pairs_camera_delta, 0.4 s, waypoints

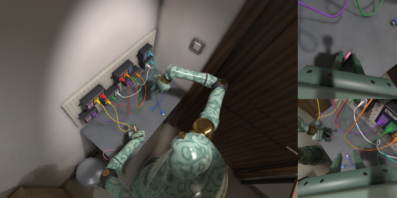R 35 -52 1202, -55 55 63, -41 -83 37, 34. L -101 240 1318, -16 -6 98, 98 -9 16, 27. Base. Camera 2103, 11 -45 -89

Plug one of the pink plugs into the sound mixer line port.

R: position x=+0 y=+0 z=+1 rotation rx=-0.1 ry=+0.0 rz=+0.0 | L: position x=-1 y=+2 z=+4 rotation rx=-0.4 ry=+0.0 rz=-0.6 grip=-27 | base forward=+0 left=+0 turn_left=+0.0
